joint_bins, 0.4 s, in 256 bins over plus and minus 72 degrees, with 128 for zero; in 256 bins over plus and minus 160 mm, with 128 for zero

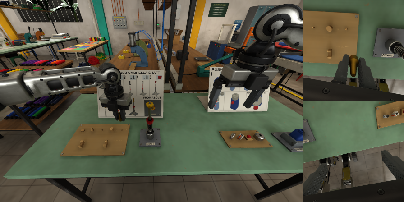R joints 115 60 -95 110 -72 101 -129, 393 -261 289, 0 0 -100, 0 -100 0, 110. L joints 93 34 -95 93 -88 87 50, 471 133 154, 0 0 -100, -18 -98 0, 19. Torso joints 393. Base. Camera 127 -2 501, 80 -1 -59, -2 -100 0

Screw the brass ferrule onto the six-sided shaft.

128 128 128 128 128 128 128 255 141 111 134 117 140 139 160 0 129 128 128 128
